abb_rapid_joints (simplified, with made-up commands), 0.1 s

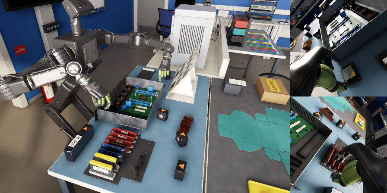R joints 120 99 -106 135 74 -72 36, 360 -363 168, 1 0 -100, 100 3 1, 36, tips 15 21 124, 24 72 125, 6 72 125, -10 40 66, -22 39 60. L joints 78 43 -78 67 117 -76 -72, 543 211 74, 0 -3 -100, 1 100 -3, 42, tips 15 -8 125, 15 -87 126, 6 -43 75, -10 -40 66, -22 -39 59. Torso joints 420. Base. Camera 787 -1040 745, -23 80 -56, 95 30 3
T_ROB_R: MoveAbsJ [119.6,99.5,-105.9,135.0,74.5,-72.1,36.2], v10, fine, tool0;
T_ROB_R: g_MoveTo 35.9;
T_ROB_R: Set_thumb [15.1,21.3,124.1];
T_ROB_R: Set_index [23.9,72.4,125.0];
T_ROB_R: Set_middle [6.3,71.8,125.1];
T_ROB_R: Set_ring [-9.7,40.1,66.0];
T_ROB_R: Set_little [-21.5,38.8,59.8];
T_ROB_L: MoveAbsJ [78.0,42.7,-78.2,67.2,116.8,-75.7,-71.6], v10, fine, tool0;
T_ROB_L: g_MoveTo 42.4;
T_ROB_L: Set_thumb [15.5,-7.6,124.6];
T_ROB_L: Set_index [15.3,-86.6,125.7];
T_ROB_L: Set_middle [6.2,-43.4,74.6];
T_ROB_L: Set_ring [-10.0,-40.2,66.5];
T_ROB_L: Set_little [-21.6,-38.6,59.3];
Set_torso [419.8];
Set_base [0.0,0.0,0.0];

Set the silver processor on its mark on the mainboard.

T_ROB_R: MoveAbsJ [123.9,103.9,-104.2,127.9,86.8,-73.3,13.6], v300, fine, tool0;
T_ROB_R: g_MoveTo 35.6;
T_ROB_R: Set_thumb [15.5,20.8,123.8];
T_ROB_R: Set_index [23.9,72.2,125.0];
T_ROB_R: Set_middle [6.4,72.3,125.0];
T_ROB_R: Set_ring [-9.7,40.1,66.1];
T_ROB_R: Set_little [-20.6,39.1,59.3];
T_ROB_L: MoveAbsJ [76.9,42.3,-80.5,66.1,117.6,-73.2,-73.7], v200, fine, tool0;
T_ROB_L: g_MoveTo 42.5;
T_ROB_L: Set_thumb [15.6,-7.3,124.6];
T_ROB_L: Set_index [15.3,-86.8,125.7];
T_ROB_L: Set_middle [6.0,-43.5,75.0];
T_ROB_L: Set_ring [-10.0,-40.3,66.8];
T_ROB_L: Set_little [-21.3,-38.5,59.2];
Set_torso [417.8];
Set_base [0.1,0.1,0.0];
